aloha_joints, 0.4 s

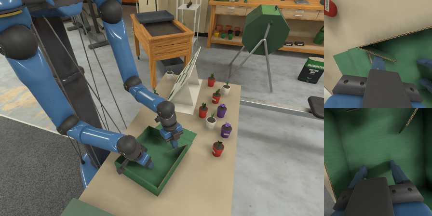R joints -5 3 99 20 -98 -80, 451 -104 819, 1 34 -94, 100 -3 0, 70. L joints -24 16 88 -5 -92 -4, 541 28 849, 23 -1 -97, -45 -88 -10, 0. Torso joints 692. Base. Camera 791 -466 1573, -41 64 -65, 85 52 -3
[-0.426, 0.281, 1.537, -0.088, -1.608, -0.072, 0.00, -0.093, 0.047, 1.722, 0.351, -1.718, -1.390, 0.74, 0.692, 0.000, 0.000, 0.000]

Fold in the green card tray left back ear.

[-0.448, 0.348, 1.516, -0.092, -1.658, -0.029, 0.00, -0.094, 0.045, 1.694, 0.349, -1.689, -1.400, 0.74, 0.692, 0.000, 0.000, 0.000]
